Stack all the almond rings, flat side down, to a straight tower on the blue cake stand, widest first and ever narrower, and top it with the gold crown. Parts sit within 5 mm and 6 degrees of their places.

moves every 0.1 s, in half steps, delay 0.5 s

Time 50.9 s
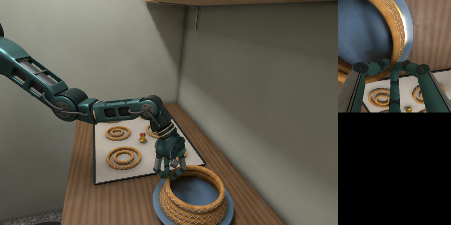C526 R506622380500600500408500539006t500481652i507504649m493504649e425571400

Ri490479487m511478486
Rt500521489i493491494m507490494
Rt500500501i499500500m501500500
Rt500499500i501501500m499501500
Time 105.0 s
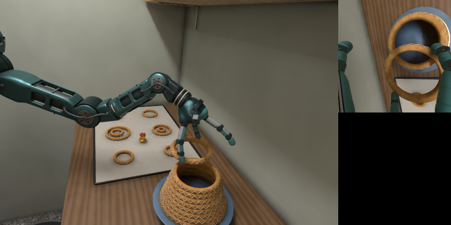C526 R534594379539590481420544541148t500405647i574543650m425543650e438578404

hold
R500500500
hold
R499500502
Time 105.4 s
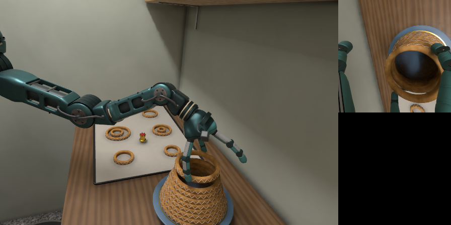C526 R536597367539590481419543540148t500405647i574543650m425543650e438575397

R499506502
R499514502
R499516502
R499514502
hold
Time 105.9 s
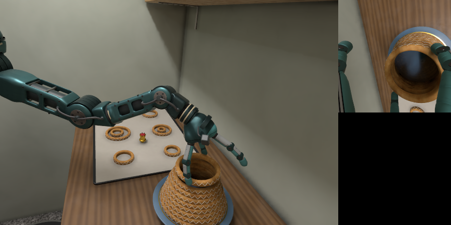C526 R536598367539590481419544540148t500405647i574543650m425543650e438575397

hold
hold
hold
hold
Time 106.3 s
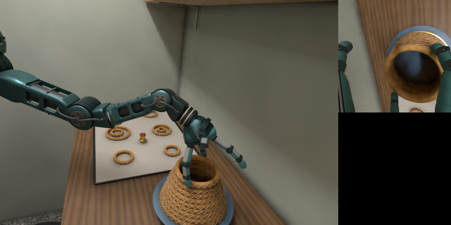C526 R536601367539590481419544540148t500405647i574543650m425543650e437577397

Ri492495503m508495503
R500500500i500500501m500500501
Rt500499499i501500500m499501500
Rt500498498i501501500m499501500
Rt500497498i501501500m499501500
R500496500t500497498i502501500m498501500
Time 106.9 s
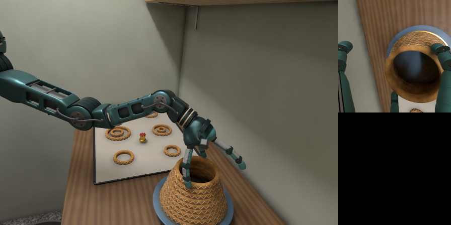C526 R536601367539590481419544540148t500405647i574543650m425543650e437577397

R498482499t500494496i508505495m492505495
R496466505t500498498i506504495m494503495
R481462525t500502501i504502497m496502497
R464470546500498500500t500505503m500500499
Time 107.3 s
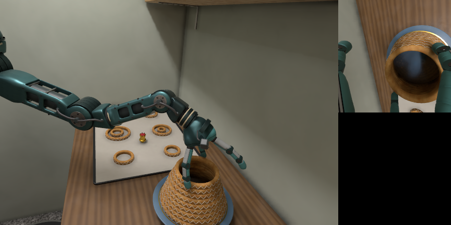C526 R536601367539590481419544540148t500404645i576544650m423544650e437577397

R448492567499498502500
R438508580499498502500t500503502
R433518587501498503500
R431520588501498503500
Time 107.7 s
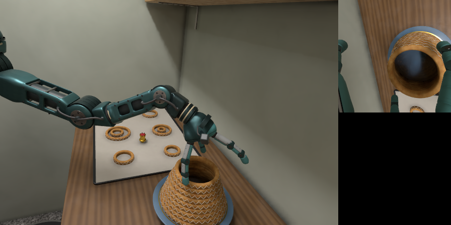C526 R536597368539590481419544540148t500400643i582547646m417548646e438575397

R431520588501498503500
R432520586500496504500
R433522587
R433522587501496503500
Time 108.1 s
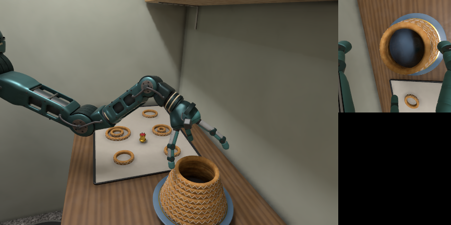C526 R525595382540590481419544539148t500405646i582548646m418547646e434587404

R433524587501496503500
R433526587500494504500
R433528587500494504500
R434528585501494503500
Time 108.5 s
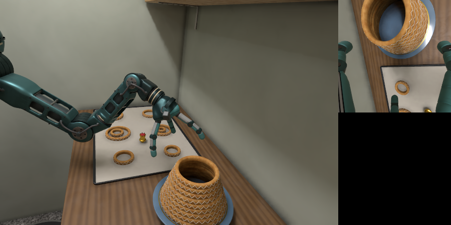C526 R511599400539590482417543537148t500406646i582548646m418547646e427599414

R434528585501492503500
R434530585501492503500
R435532583501490503500
R435534583501490503500
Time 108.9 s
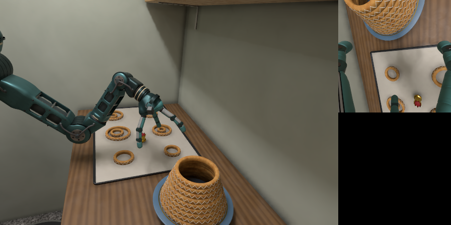C526 R495605420538591484415541534148t500406646i582548646m418547646e417610426

R436534582501490503500
R436534582501490503500
R436536582501488503500
R436536582501488503500
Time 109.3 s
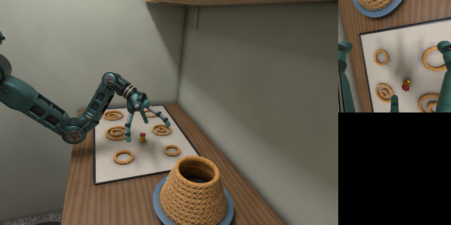C526 R483610435538591487414541530148t500406646i582548646m418547646e409615432

R438536580501488503500
R440534577501488503500
R448532567501490503500
R458530554499492502500
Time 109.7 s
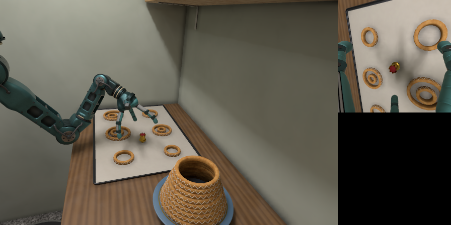C526 R470617453538592490411540523148t500406646i582548646m418547646e398621438

R473528534
R486524518
R495516507
hold
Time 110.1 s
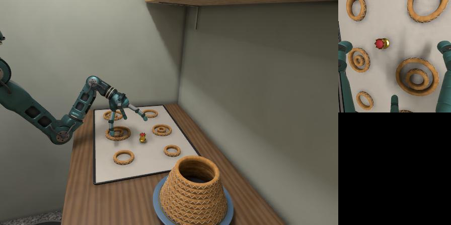C526 R457624469538592494409539516148t500406646i582548646m418547646e388625442

hold
hold
R503510499502498501500t500504503i495497504m503498503
R504522500
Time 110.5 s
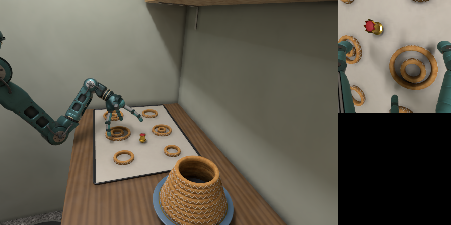C526 R452630476538592494408538513148t500406646i582548646m418547646e382626443

R504528500t500504503m504498503
R502528501t500501500i496497502m503498502
R500524500t500510503i484491506m515492506
R499518502t500500499i497498501m503499501
Rt500510503i487493504m514492505
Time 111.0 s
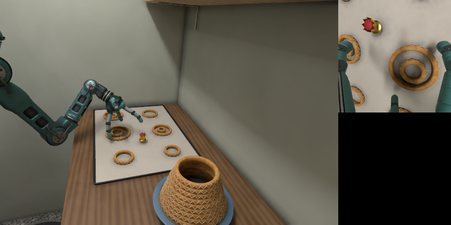C526 R452632476537593495408538513148t500408649i580546649m420546648e382627441

R500504500t500496499i508504497m494503498
Rt500497500i508505497
Ri510506496m493504497
Ri503502498m497502498
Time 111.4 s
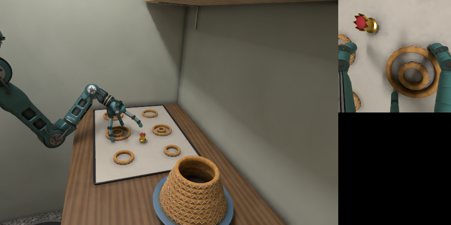C526 R453637476537593495408537513148t500414651i570541653m428542652e380628440

Ri500500501m500500501
Ri493496503m508495503
Ri487492505m514492505
Ri489494504m511493504
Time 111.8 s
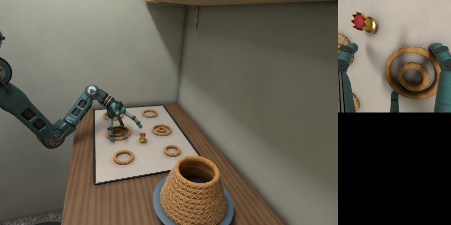C526 R453638476537593495408537513148t500412650i578545650m423544650e380628439

Ri490494503m512493503
Ri486492504m516491504
Ri484491505
hold
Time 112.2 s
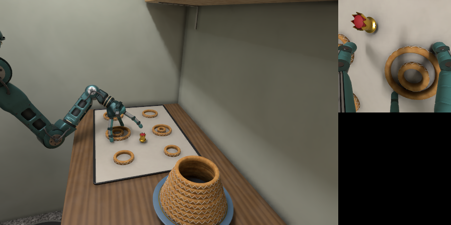C526 R453638476537593495408538513148t500411650i573542652m429541652e380628439

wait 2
R500482500m515492504
R501460498
R508438490500502500500
R518428477
R537436453500506500500
R555450430500508500500
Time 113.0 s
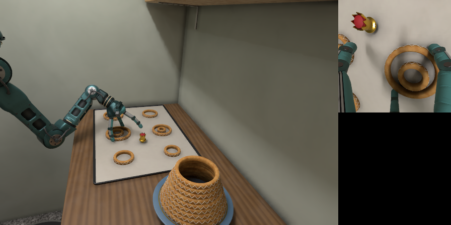C526 R452638476537593495408537513148t500411650i571541653m431540653e380628440

R564458418500508500500
R566460415500508500500
R565462417500510500500
R565462417498510499500
